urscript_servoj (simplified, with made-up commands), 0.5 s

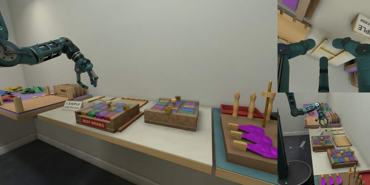R joints 0 0 110 -40 -90 -90, 452 -66 158, 34 1 -94, 0 100 1, 38, tips 0 -27 152, 24 14 152, -24 14 152. Torso joints 825. Base. Camera -111 -645 261, 88 42 -21, 42 -91 -4
servoj([-0.0065, 0.0000, 1.9224, -0.6903, -1.5756, -1.5678])
rq_move(189)
set_thumb([0.000, -0.027, 0.152])
set_index([0.024, 0.014, 0.152])
set_middle([-0.024, 0.014, 0.152])
set_torso([0.825])
set_base([0.000, 0.000, 0.0000])

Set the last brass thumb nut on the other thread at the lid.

servoj([-0.3016, 0.0747, 1.7552, -0.6627, -1.3510, -1.8088])
set_middle([-0.024, 0.013, 0.152])
